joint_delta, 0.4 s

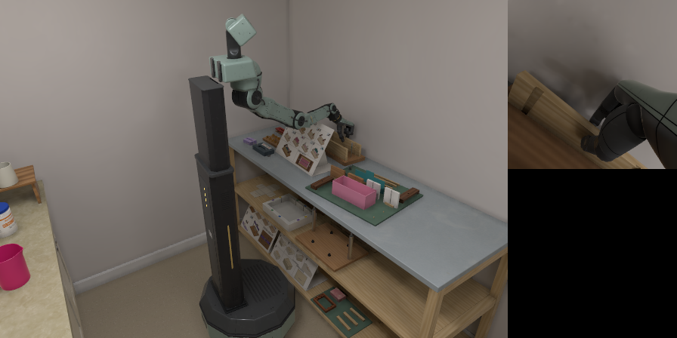R joints -21 52 38 -21 -55 24, 853 244 95, 5 -10 -99, 100 3 5, 3, tips 20 39 149, 22 70 151, 8 54 76, -14 52 67. Torso joints 711. Base. Camera -575 -1562 1080, 35 81 -47, 91 -42 -5

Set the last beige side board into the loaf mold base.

R500500500500500500510t501492499i499510499m500499503r500499504 B500500500
